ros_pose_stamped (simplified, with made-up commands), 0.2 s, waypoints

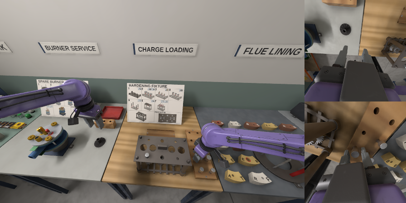R 385 -226 913, 0 0 -100, 61 -79 0, 37. L 441 310 1067, 0 0 -100, -12 -99 0, 47. Base. Camera 135 6 1483, 77 5 -63, 7 -100 0
right_pose: {position: {x: 0.3851, y: -0.2260, z: 0.9135}, orientation: {x: 0.946, y: 0.325, z: 0.000, w: 0.000}}
right_gripper: {position: 0.0374}
left_pose: {position: {x: 0.4407, y: 0.3097, z: 1.0666}, orientation: {x: 0.998, y: -0.062, z: 0.002, w: 0.000}}
left_gripper: {position: 0.0468}
base: {forward: 0.0000, left: 0.0000, turn_left: 0.000}

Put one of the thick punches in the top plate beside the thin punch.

right_pose: {position: {x: 0.3843, y: -0.2262, z: 0.9135}, orientation: {x: 0.946, y: 0.325, z: 0.000, w: 0.000}}
right_gripper: {position: 0.0004}
left_pose: {position: {x: 0.4409, y: 0.3097, z: 1.0665}, orientation: {x: 0.998, y: -0.062, z: 0.001, w: 0.000}}
base: {forward: 0.0000, left: 0.0000, turn_left: 0.001}
